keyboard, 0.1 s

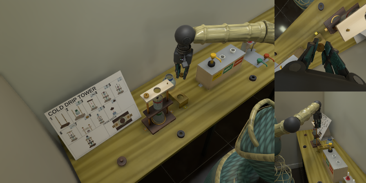R 144 820 771, 0 100 -1, -94 0 33, 22. Camera 1885, -8 77 63, 99 10 0

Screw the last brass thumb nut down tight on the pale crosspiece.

> a18 r9 s8 q2 x10
